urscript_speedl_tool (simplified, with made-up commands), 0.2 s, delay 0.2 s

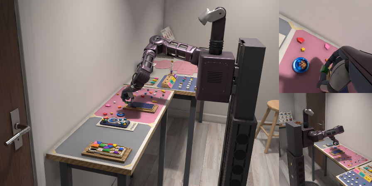R -52 620 1533, 0 100 0, -75 0 66, 7, tips 15 24 90, 15 52 92, 6 36 60, -9 34 53, -18 33 49. Base. Camera 1500, 1 34 94, 100 -3 0

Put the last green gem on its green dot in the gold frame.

speedl(in_tool([0.000, 0.000, 0.000, 0.00, 0.00, 0.00]), a=5)
rq_move(234)
set_thumb([0.000, 0.000, 0.000])
set_index([0.000, 0.000, 0.000])
set_middle([0.000, 0.000, 0.000])
set_ring([0.000, 0.000, 0.000])
set_little([0.000, 0.000, 0.000])
set_base([-0.026, 0.242, 0.55])
